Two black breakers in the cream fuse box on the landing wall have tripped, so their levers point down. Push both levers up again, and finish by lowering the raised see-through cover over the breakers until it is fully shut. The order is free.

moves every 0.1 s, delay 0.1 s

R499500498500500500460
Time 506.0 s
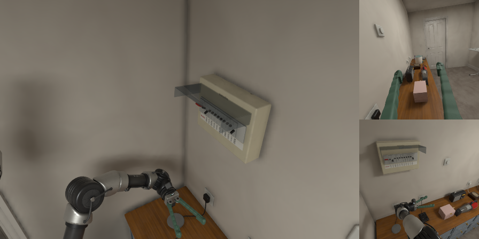C532 R516705376553507415416492447096e416664381

R503496504500497500460
R510491511500493499460
R517484517501488498460
R523478522501484498460
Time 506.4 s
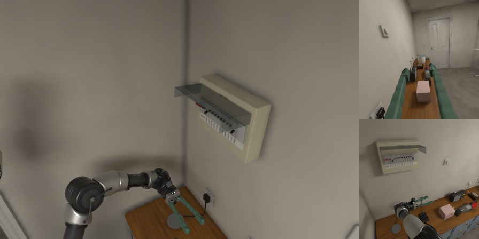C532 R519703379558507419419493441050e416664380

R523472524501481499460
R521469524501480499500
R518466523501480498500
R515463523501480498500
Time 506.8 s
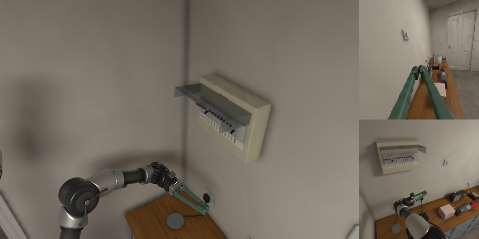C532 R530692389578507437438495422000e414660375

R512462521500481498500
R509460519500481498500
R505459517501481498500
R502458516501481498500
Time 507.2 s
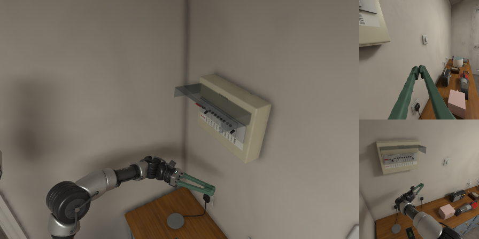C532 R535675398592505461461497408000e411653364

R500457514501480498500
R498457513501481498500
R496457511501481498500
R494456510501481498500
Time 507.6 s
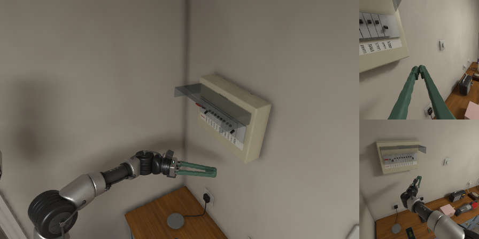C532 R536657405599503488488499401000e408647349

R493459508501482498500
R492463507501484498500
R492472505500487498500
R493481503500491499500
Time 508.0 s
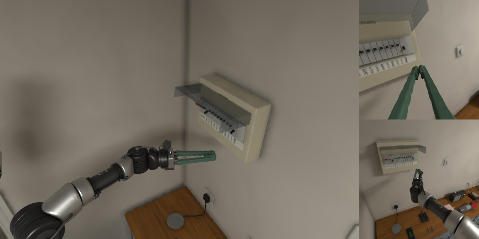C532 R534641409599501513513500401000e405644335

R495489501500495499500
R497495500
hold
hold
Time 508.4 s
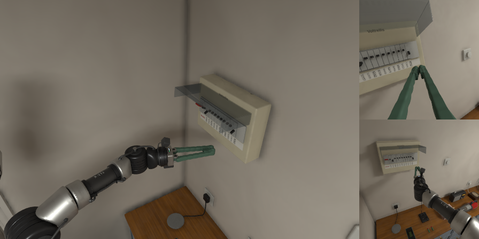C532 R533637409598500519519500402000e404643331

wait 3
R496500498
hold
R496499499
hold
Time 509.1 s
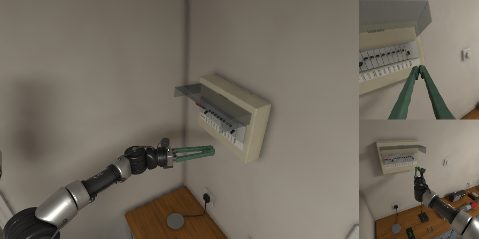C532 R533637409598500519519500402000e404643330

hold
R508495502500499500500
R519491506500497500500
R524491511500497500500
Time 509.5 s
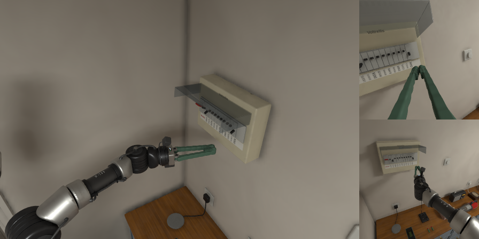C532 R535635410598500520520500402000e404643332

R522493514500496500500
R520495515500496500500
R519497514500496500500
R515498511
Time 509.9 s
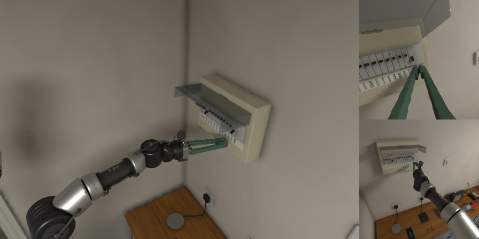C532 R546632416597501525525500403000e410645341

R509497507
R502494502
R498491500
R495489498
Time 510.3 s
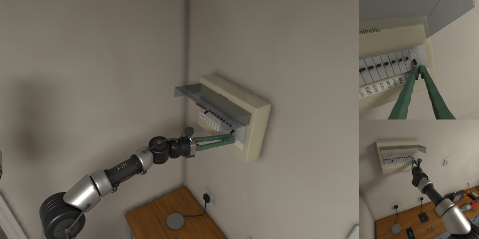C532 R551631419596501527527500404000e415647347

R494488498
R494484497
R493481497
R493480496
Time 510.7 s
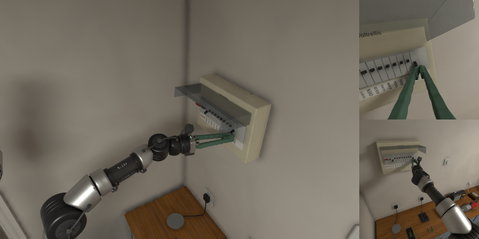C532 R550627419596502527527499404000e416648346

R493494497501500499500
R487497497
R478500500
R470508514
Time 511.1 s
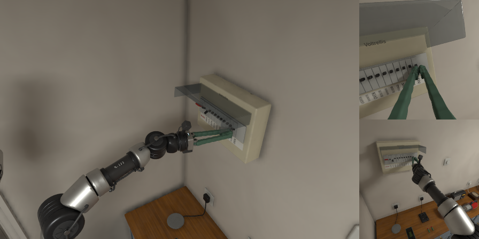C532 R547624418596500527527500404000e414647345

R467516531
R468517541
R469513543
R472509543
